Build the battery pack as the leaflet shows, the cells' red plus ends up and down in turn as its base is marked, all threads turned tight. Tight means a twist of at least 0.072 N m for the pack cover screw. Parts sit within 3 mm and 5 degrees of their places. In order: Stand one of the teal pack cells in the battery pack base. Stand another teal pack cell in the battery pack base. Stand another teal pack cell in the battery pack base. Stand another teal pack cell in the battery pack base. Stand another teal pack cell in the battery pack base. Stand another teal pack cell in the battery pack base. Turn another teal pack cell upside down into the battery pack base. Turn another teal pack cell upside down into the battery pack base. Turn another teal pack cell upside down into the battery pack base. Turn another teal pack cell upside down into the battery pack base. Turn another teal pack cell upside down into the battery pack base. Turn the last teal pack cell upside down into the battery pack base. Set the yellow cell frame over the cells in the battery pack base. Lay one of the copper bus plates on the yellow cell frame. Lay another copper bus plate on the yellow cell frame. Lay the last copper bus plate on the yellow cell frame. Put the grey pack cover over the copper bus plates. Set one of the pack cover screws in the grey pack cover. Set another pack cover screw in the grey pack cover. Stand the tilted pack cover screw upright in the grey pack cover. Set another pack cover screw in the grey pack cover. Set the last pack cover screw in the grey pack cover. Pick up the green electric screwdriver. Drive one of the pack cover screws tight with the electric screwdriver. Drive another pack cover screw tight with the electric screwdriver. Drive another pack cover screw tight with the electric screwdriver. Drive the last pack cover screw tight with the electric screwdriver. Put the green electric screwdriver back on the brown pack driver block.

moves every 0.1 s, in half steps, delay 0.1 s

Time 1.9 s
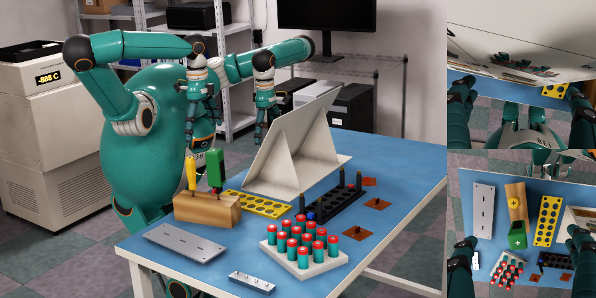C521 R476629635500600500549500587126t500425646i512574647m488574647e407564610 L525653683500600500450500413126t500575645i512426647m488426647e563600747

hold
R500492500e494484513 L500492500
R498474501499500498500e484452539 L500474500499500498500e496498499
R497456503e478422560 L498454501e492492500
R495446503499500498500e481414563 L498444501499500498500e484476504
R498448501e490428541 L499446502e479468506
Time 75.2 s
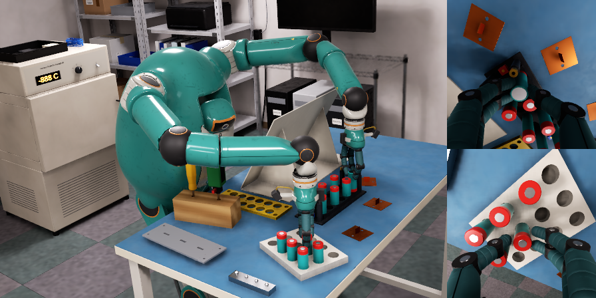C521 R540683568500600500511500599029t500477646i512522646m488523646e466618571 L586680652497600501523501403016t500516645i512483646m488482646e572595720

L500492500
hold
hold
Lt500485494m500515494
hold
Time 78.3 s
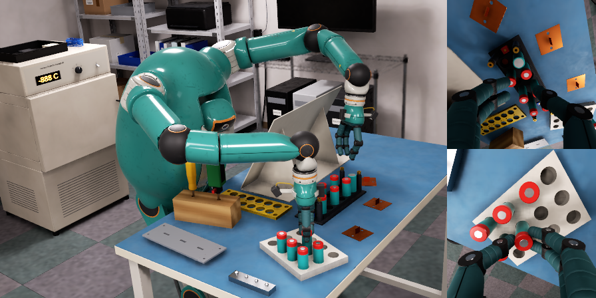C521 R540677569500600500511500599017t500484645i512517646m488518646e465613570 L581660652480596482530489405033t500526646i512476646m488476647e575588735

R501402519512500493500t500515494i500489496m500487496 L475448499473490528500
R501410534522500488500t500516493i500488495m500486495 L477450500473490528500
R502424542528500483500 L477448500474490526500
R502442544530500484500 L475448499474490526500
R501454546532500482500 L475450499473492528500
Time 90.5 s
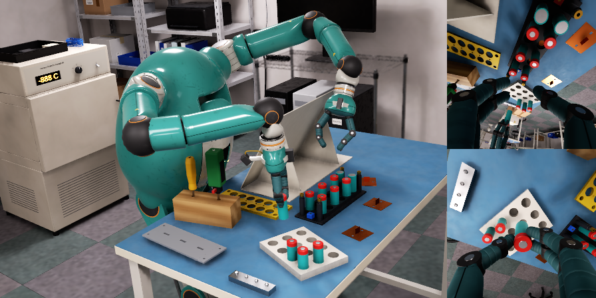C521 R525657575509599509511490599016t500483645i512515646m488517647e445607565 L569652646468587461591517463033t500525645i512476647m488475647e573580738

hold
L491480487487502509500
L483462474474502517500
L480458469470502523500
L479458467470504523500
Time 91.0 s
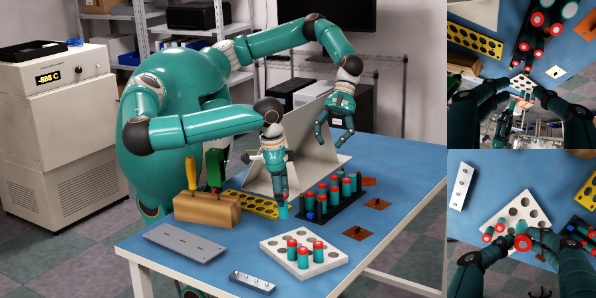C521 R525657575509599510511489599016t500483645i512515646m488517647e446607565 L567647642461578451589520459033t500525645i512476647m488475647e575584741

L479456465469504522500
L479456465469502522500
L479458467470502523500
L477458466470504523500
L479458465469504522500
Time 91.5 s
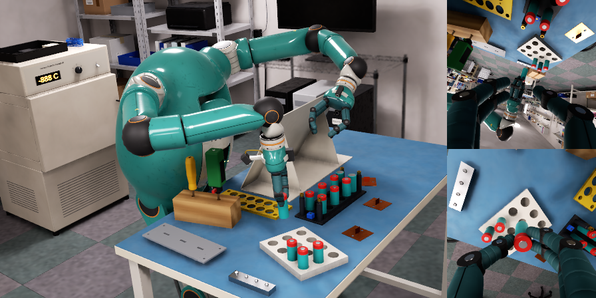C521 R525657575509599510511489599016t500483645i512515646m488517647e446607565 L560634632445552435583526450033t500525645i512476647m488475647e577595742

L479458465469502522500
L477458464469502522500
L477458464469502520500e497546480
L479460467471504521500e497546476
L479460467473504521500
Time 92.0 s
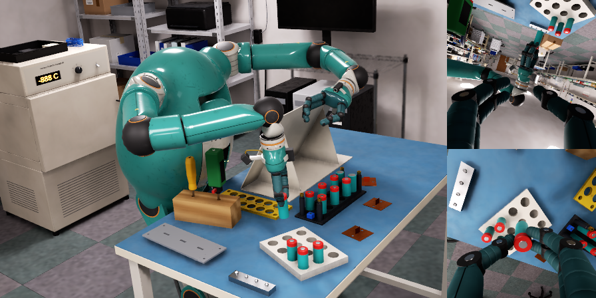C521 R525657575509599510511489599016t500483645i512515646m488517647e446607565 L554623623436523426577526442033t500525645i512476647m488475647e577606739

L483472472478502519500
R500496500 L487476480482500511500
L495488490490500505500
hold
hold
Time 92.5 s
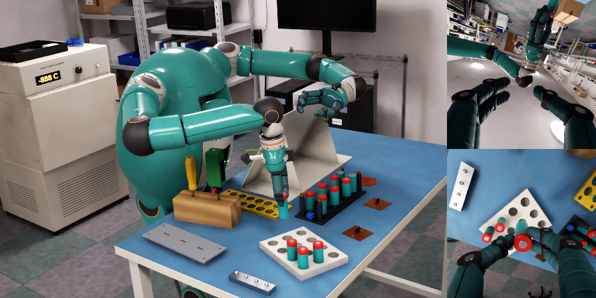C521 R525657575509599510511489599016t500483645i512515646m488517647e446607565 L550615616433500426572525435033t500525645i512476647m488475647e575616733

hold
R499500502502498499500
R499500510505496497500
R499500525509492492500
R499500546514486487500e480498498
R499494562522480483500e473494498
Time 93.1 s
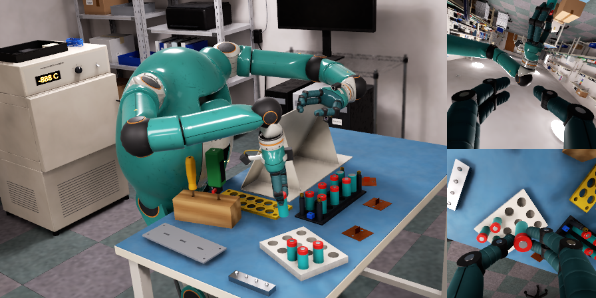C521 R525657578512598514507485599016t500483645i512515646m488517647e444607564 L550615616433500426572525435033t500525645i512476647m488475647e575616733

R499486568529478479500e470496497
R501476567536480475500e469498499
R502470563540482476500e471500500
R507456556543484475500e477498500
R507456548547488476500e477504500
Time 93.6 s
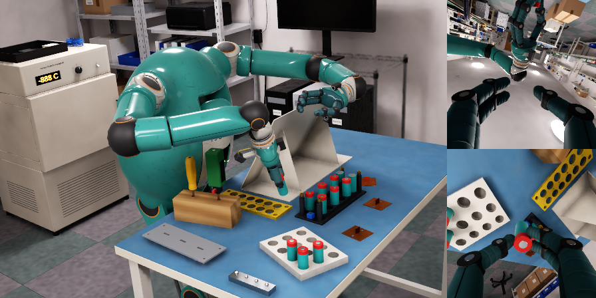C521 R526651598526584547482456588016t500483645i512515646m488517647e436606564 L550614616433500426572524435033t500525645i512476647m488475647e575616733

R510448538549494475500e477508500
R512440529550500473500e479508500
R515442521549504475500e481512501
R515438513547508476500e479510502
R518436503545512476500e480508503
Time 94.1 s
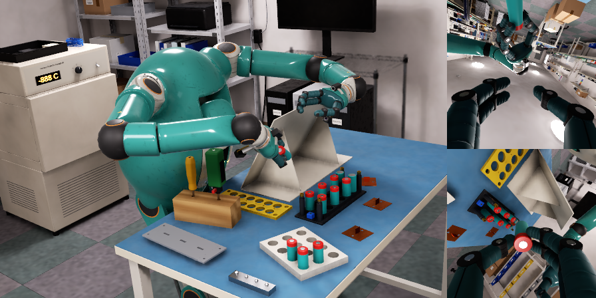C521 R529635608541547578466429561016t500483645i512515646m488517647e430608564 L550615616433500426572525435033t500525645i512476647m488475647e575615733

R519442493540516476500e480508503
R517446484535518479500e479506502
R514452479528518481500e483504501
R515460477524518482500e483502501
R512468479519516485500e485500502
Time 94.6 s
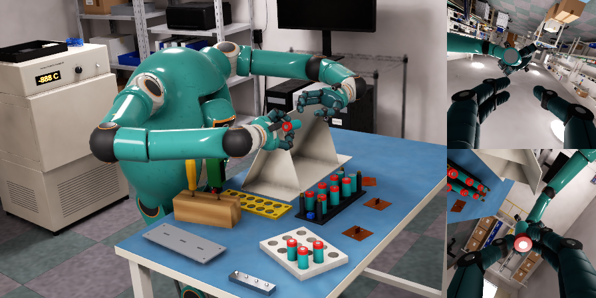C521 R534621605558514581459419543016t500483645i512515646m488517647e426610565 L550615616433500426572525435033t500525645i512476647m488475647e575616733

R508478479514514489500
R506486485508510494500
hold
R501496498
R500498500
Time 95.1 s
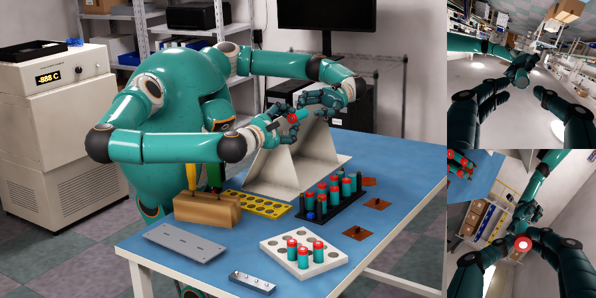C521 R536615600567500575457419539016t500483645i512515646m488517647e423610565 L550615616433500426572525435033t500525645i512476647m488475647e575616733

R500500500
hold
hold
R500500500501502498500
hold
Ri500489496m500485494
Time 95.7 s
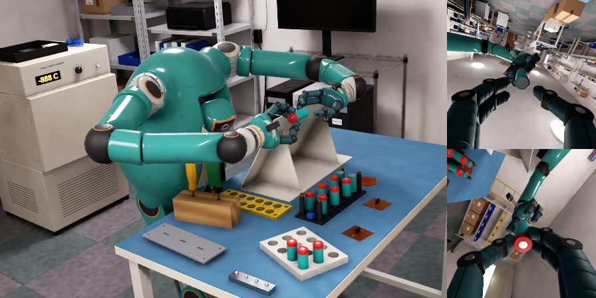C521 R536615600567500574457419539016t500483645i512515646m488517647e423610565 L550615616433500426572525435033t500525645i512476647m488475647e575616733

hold
hold
L494502492497500503500
L489506482
L485506479497500503500t500497499i500503499m500503499
L487502482t500498500i500502500m500502500
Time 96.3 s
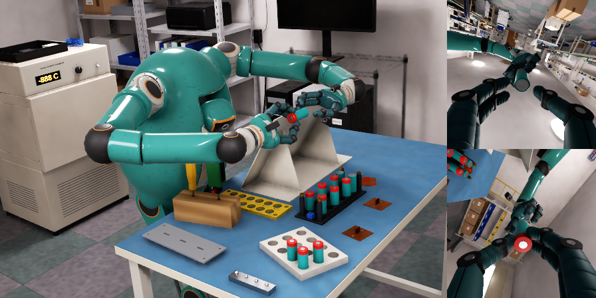C521 R536615600567500574457419539016t500483645i512515646m488517646e423610565 L549615615433498426572525435033t500525645i512476647m488475647e575617731

L486500483t500496499i500504499m500503499
L487500486t500492498i500507499m500507499
L490500491t500499500i500501500m500501500
Lt500503501i500498501m500498501
Lt500505502i500496501
